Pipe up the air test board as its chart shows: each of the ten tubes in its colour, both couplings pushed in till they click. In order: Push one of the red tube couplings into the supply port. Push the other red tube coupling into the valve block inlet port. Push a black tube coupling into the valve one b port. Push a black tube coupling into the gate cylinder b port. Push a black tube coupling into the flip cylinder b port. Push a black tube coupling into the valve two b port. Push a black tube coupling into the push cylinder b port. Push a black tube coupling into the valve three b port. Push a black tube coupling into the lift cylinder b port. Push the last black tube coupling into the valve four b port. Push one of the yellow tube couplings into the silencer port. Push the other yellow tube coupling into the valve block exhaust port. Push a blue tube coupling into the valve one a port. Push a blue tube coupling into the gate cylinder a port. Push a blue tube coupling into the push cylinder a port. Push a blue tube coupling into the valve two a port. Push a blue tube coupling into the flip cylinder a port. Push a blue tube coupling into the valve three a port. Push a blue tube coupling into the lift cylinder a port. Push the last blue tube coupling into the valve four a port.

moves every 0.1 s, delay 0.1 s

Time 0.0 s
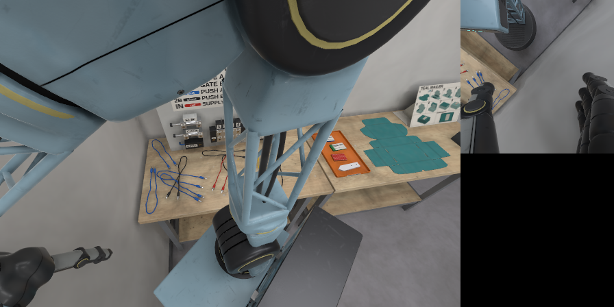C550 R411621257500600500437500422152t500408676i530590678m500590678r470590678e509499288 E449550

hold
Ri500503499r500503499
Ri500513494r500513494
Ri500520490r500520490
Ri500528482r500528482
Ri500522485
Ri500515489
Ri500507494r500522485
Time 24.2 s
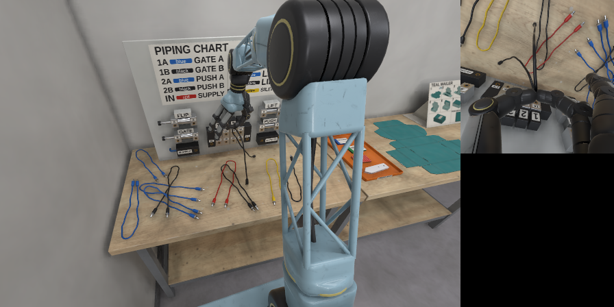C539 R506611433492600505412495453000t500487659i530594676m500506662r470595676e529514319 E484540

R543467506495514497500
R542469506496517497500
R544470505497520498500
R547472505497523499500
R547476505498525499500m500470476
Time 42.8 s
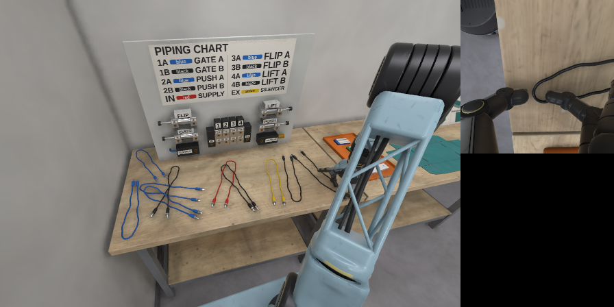C539 R628682400499600504480496598026t500474657i530625657m500524660r470624658e579529334 E484540

R500491500t500499501m500501500
R500488500t500496500m500504499
R500488500t500499500m500501500
R500493500t500496500m500504500
Rt500494500m500506500
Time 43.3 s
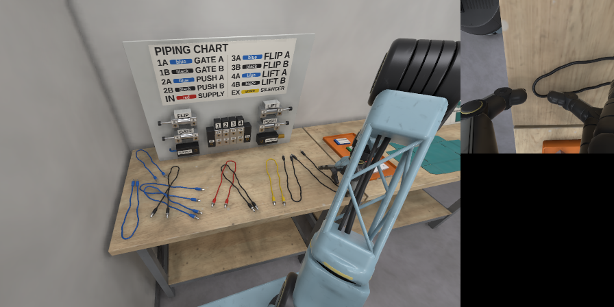C539 R628677400499600504480496598033t500471658i530625657m500527660r470623658e578527332 E484540

Rt500491503m500509503
Rt500489508m500511508
Rt500488513m500512513
Rt500489515m500508513
Rt500489511m500510510
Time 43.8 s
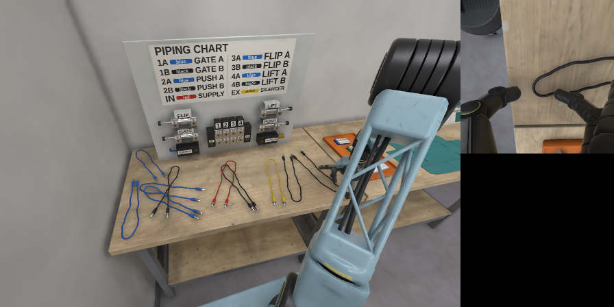C539 R628677400499600504480496598064t500456670i530625657m500543672r470623658e578527332 E484540

Rt500490506m500510506
hold
Rt500497500
Rm500501500
Rt500499500
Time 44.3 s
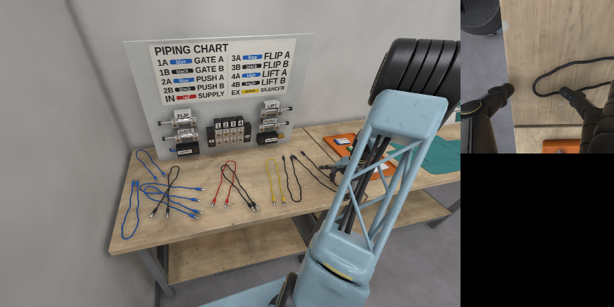C539 R628677400499600504480496598084t500445676i530625657m500553678r470623658e578527332 E484540

hold
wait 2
R500495500
R498490499t500501500m500499500
R492483498500502499500t500505500m500495500
R485479498500505498500t500508497m500492496
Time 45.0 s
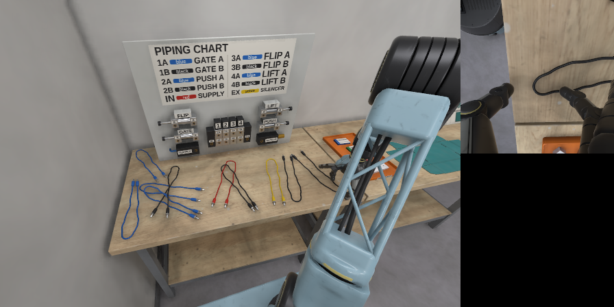C539 R626673400499600504481496598083t500445676i530625657m500552678r470623658e575525330 E484540

R475476497500509497500t500511492m500489491
R465475495500511497500t500512488m500489487
R457476494500513496500t500511484m500490485
R453479494500515496500t500511488m500490490
R452480494499515496500t500508492m500490495
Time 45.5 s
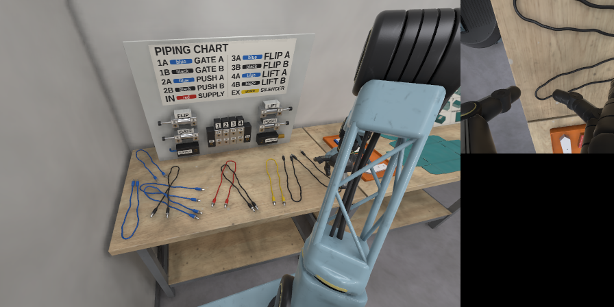C539 R607660397507600505503495600048t500462661i530625657m500534661r470623658e557515320 E484540

R453480494499515496500t500505497m500490499
R452482494499515496500t500503499m500495499
R451485494498516496500t500503501m500495500
R450489494498516497500t500505502
R449493493499516499500t500504501m500498500
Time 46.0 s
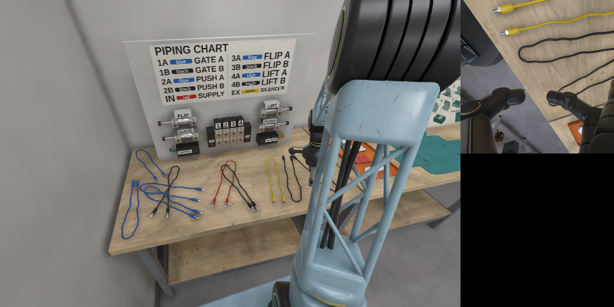C539 R580651393515599500532495595031t500470658i530625657m500524660r470623658e542509309 E484540

R449496493500516500500t500508498i500496504m500492496r500499501
R448499493499517500500t500501500i500499500m500499500r500501499
R447500494499517500500t500500499m500498499
R448500494500517501500t500500501i500502498m500504502r500502498
R449500493500517501500
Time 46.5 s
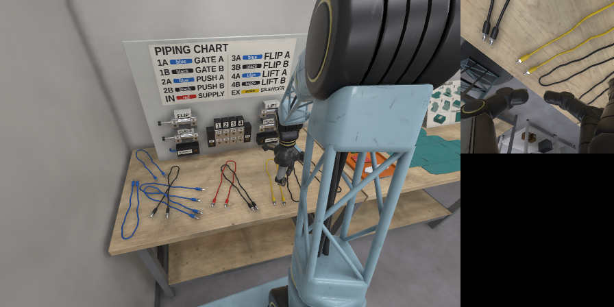C539 R552650389515599495561495579024t500473657i530623657m500521659r470622659e534508304 E484540

R448500493500516501500m500502501r500503497
R447501493500516500500
R448501493499517500500
R449501493499517501500
R449501494499516501500
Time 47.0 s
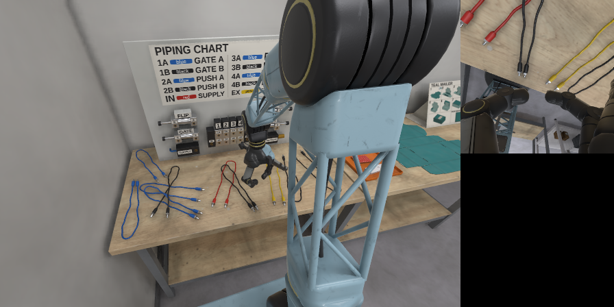C539 R523651385513599491583495556025t500474658i530625657m500523660r470622659e527508303 E484540

R448501493499516500500
R447502493499517500500
R448503494499517500500
R450503494499516500500
R454508494499515501500
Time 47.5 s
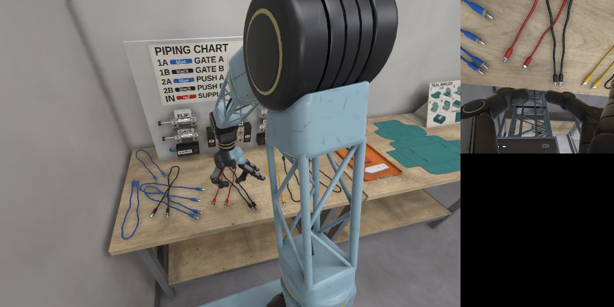C539 R495652381510598486596494527025t500474658i530625657m500523660r470622659e517511306 E484540

R461514494499513501500
R472519496499509501500
R483522498500505501500
R492519499500502501500
R498514500
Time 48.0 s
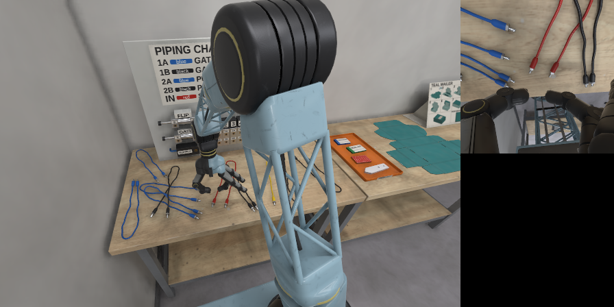C539 R481661379508598483599495513025t500474658i530625657m500523660r470622659e509515313 E484540

R500508501
R501503500
hold
hold
R500504503499505499500
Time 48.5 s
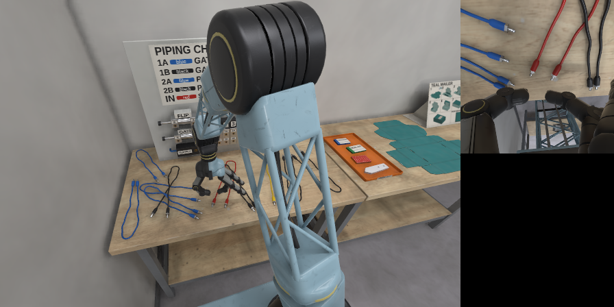C539 R481663379507598483599495513025t500474658i530625657m500523660r470622659e508515314 E484540

R499509506498511497500
R498516510496517495500
R498519512495521495500
R498517511496519496500
R500512508497513497500
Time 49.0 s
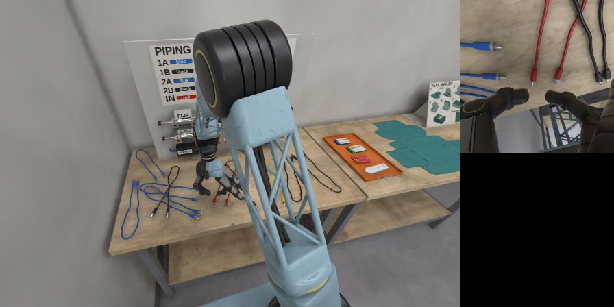C539 R480671384508596474598487483025t500474658i530625657m500523660r470622659e501523324 E484540

R500505503498506499500
R500502502500502500500
hold
hold
R500506500495501501500
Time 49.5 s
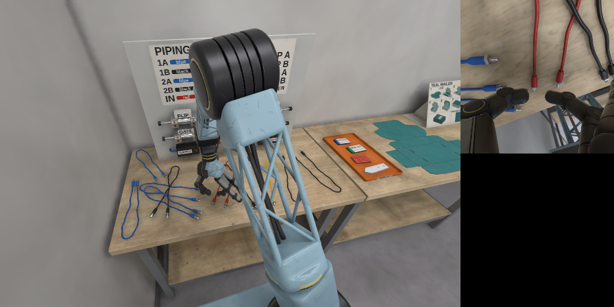C539 R480673385507596472596486477025t500474658i530625657m500523660r470622659e499524327 E484540

R500513500490501502500
R500519501488502503500
R500520501488502504500
R501516500492501503500
R501510500
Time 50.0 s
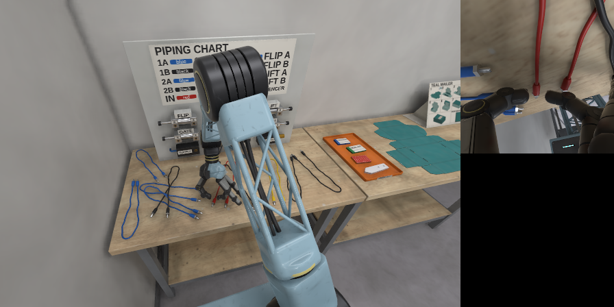C539 R480681385502589455596486477025t500474658i530625657m500523660r470622659e498534340 E484540

R500504499
R500502500
hold
hold
hold
hold
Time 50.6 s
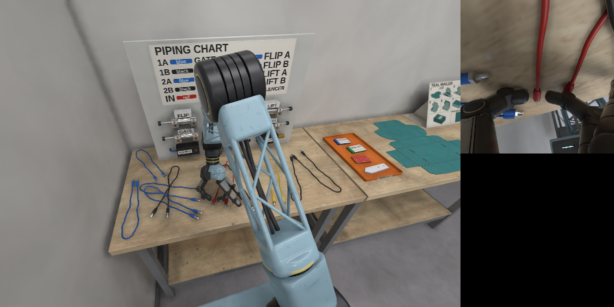C539 R480683385502589455596486477025t500474658i530625657m500523660r470622659e498535341 E484540

R500503500499501500500
R500506500
R501506500
R502503500500500499500
R502501500
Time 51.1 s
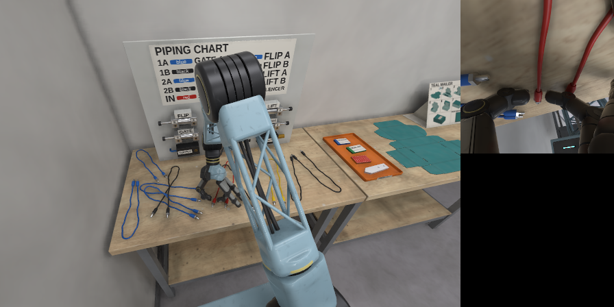C539 R479683385501589454596487477024t500476656i530625657m500523660r470622659e498535342 E484540

Rt500498503
Rt500498503
R501501500t500498503
hold
Rt500498502
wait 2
Rt500503501m500497500r500502498
R501503500500500499500t500504500m500495500
R501504500t500504500
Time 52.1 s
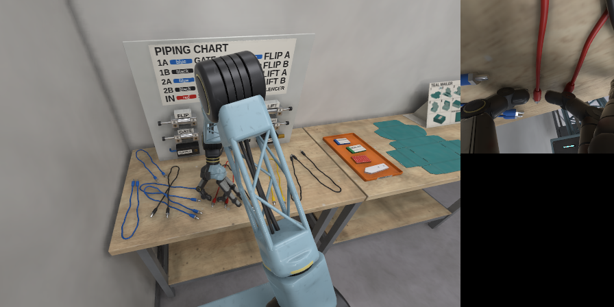C539 R479683385501589454596486476021t500476658i530625657m500521660r470621660e498535342 E484540

R501504499t500504500m500495500r500503497
R501504499m500495500
Rt500502501m500495500
R502504499t500502501m500495500
Rt500502501m500495500
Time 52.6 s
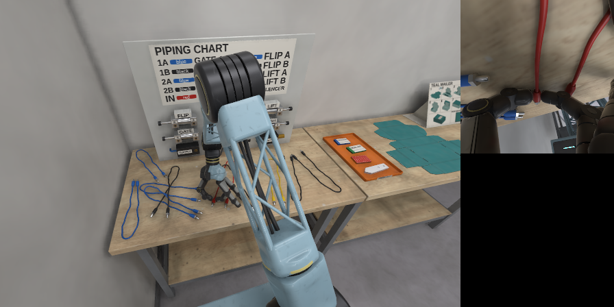C539 R479683385501589455596486476010t500481656i530625657m500514660r470621661e498535342 E484540

Rt500502502m500501500
Rt500501500i500499501m500495497
Rt500506497i500494505m500485491r500500499
Rt500512493i500493506m500476484r500497503
Rt500514493i500492506m500474483r500494505
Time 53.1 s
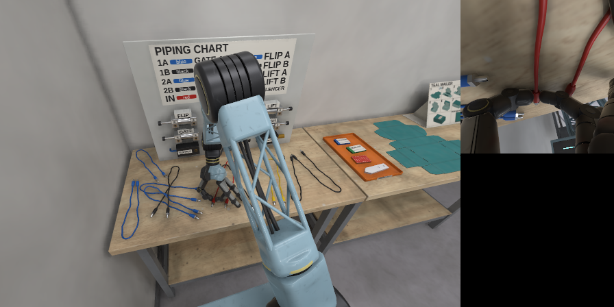C539 R479683385502589455596486476007t500482656i530621660m500513659r470618663e497535342 E484540

Rt500515493i500492506m500474483r500494505
R501502500t500515492i500492506r500493505
R501500500i500492505r500494504
R501494500i500492505m500474482r500496503
R501486499i500492505r500495503
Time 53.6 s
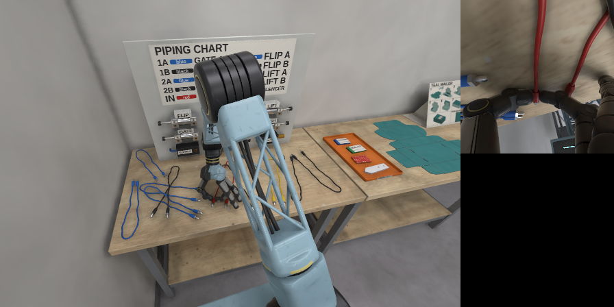C539 R480682385502589454596486476007t500482656i530609669m500512660r470609669e498535341 E484540

R500475500500499499500t500513493i500492505m500477485r500495503
R499467501500497499500t500510495i500492505m500482489
R496466504500490499500t500507497i500491504m500486492r500495503
R495471506499481499500t500509495i500492504m500483489
R491480509499470498500t500511494m500481488
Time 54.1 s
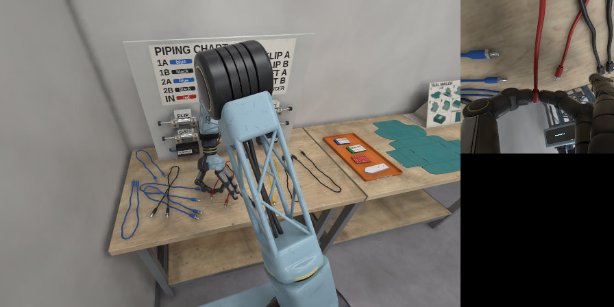C539 R479667386510589456598485491006t500482657i530596675m500512660r470602674e499529334 E484540

R490489511500462497500t500513493m500479486r500499500
R488495512501457496500t500514491m500477483r500501499
R487499513501454496500t500516490m500474481r500501499
R488500512502452496500r500498501
R488499512503452497500t500518490m500473481
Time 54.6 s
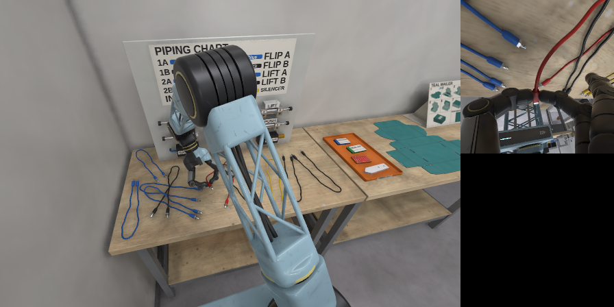C539 R474663393543588479574479564006t500482657i530594677m500512660r470602674e490530330 E484540

R489499511504453498500r500497501
R490500512504453499500
R490499512504452499500m500472480r500498501
R491499511504452500500t500517489r500497501e515482478
R491499511504452501500e521481480
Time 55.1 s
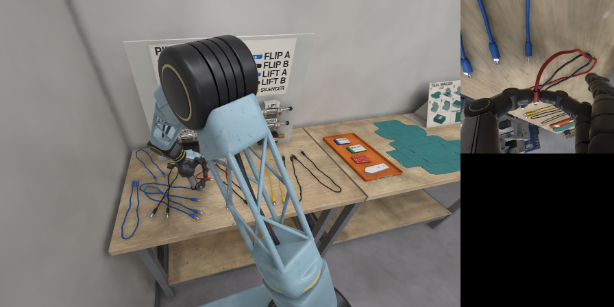C539 R468663401542587526497473596006t500483658i530594677m500512661r470598675e492523319 E484540

R493500512504452502500
R493500512503452503500
R493499512503453503500
R494499512502455503500
R494500511501457504500
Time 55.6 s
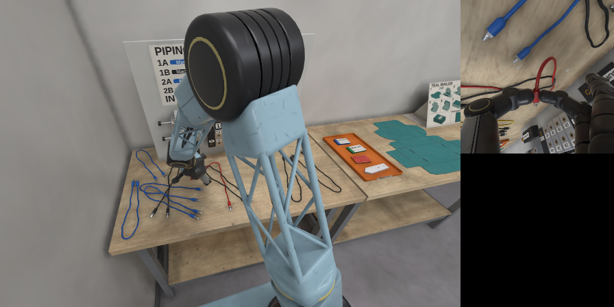C539 R463662409503585552426468558006t500483658i530594677m500512661r470595676e505516312 E484540

R496500509501467504500
R499500505501481503500
R499500503500490502500
R499500503500492501500
R500500504500492501500
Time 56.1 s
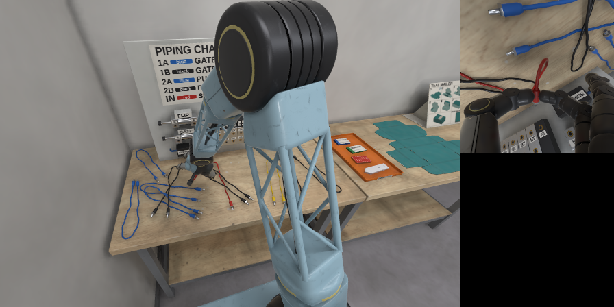C539 R461662412481584550411464527006t500483658i530594677m500512661r470595676e512514314 E484540

R498501502499492501500
R499501503499493501500t500516490m500474483r500499501
R500500503500493501500t500517488m500472480
R499500502500492501500t500516490m500474483r500498501
R499500503500492501500t500512492i500497501m500479487r500496501
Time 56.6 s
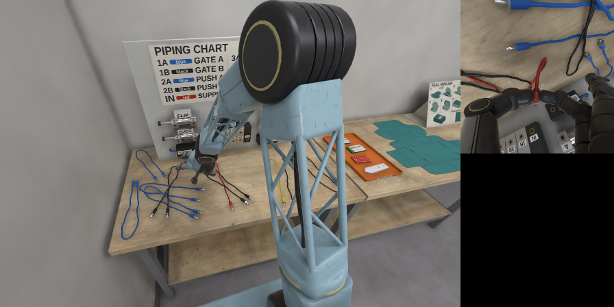C539 R461662414474584547408464514006t500483658i530594677m500512661r470595677e522515321 E484540

R500501504500492502500i500498500m500480488r500498501
R498500503500492502500t500513491i500499500m500478485e522505513
R498500504500493501500t500512492m500479486r500501500
R499501506500493501500t500510494m500483490r500499500
R499501507499492501500t500508495m500486492r500500499
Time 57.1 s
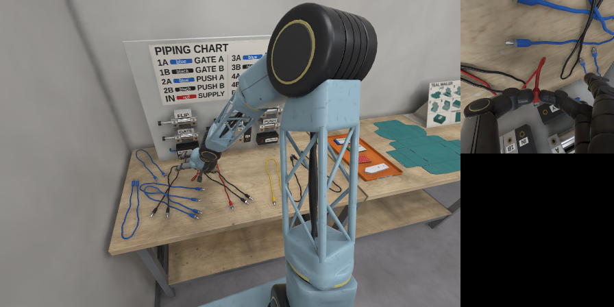C539 R460662416466584543407462501006t500483658i530592677m500512662r470592678e534518328 E484540

R498500507499492501500t500509494i500501500m500484490r500501499
R498500508500492501500t500511493i500502499m500482488r500502499e531513521
R498501508500492501500t500512492m500479486e527513519
R497500507500492501500t500514491m500477484e528515520
R498500509500492502500t500516489m500474481r500501500e529517520
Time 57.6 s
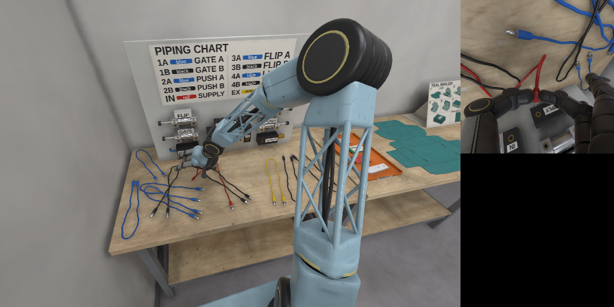C539 R458662420460584537408462488006t500483658i530594676m500512662r470593677e550525339 E484540

R496502517500492502500t500515490m500475483e528523525
R493505529500492501500t500516489m500473481e525531533
R492509535499494501500t500517489m500472480e516532534
R493510533e506528529
R493508526e500520521
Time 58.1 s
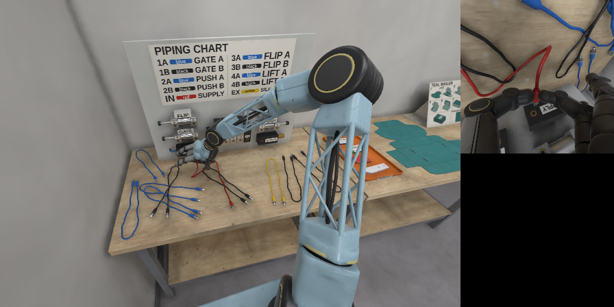C539 R455665434454584531411460477006t500483658i530594676m500512662r470594677e560540355 E484540

R495506521501500500500t500514491i500498501m500477485r500498501e498514515
R497504514t500510493i500495502m500482489r500495502
R498502507t500508495i500496502m500486492r500496501
R499500503i500499500r500499500
R500500501i500502499r500502499
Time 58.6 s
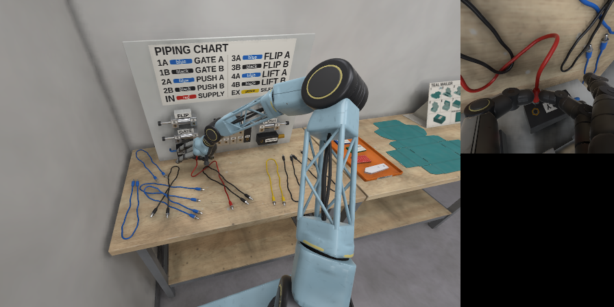C539 R453667441455583531411460477006t500483658i530591678m500512662r470590678e560545360 E484540

hold
hold
R500498502501500498500i500502499r500502499
R499495505501501496500
R499493505501501495500
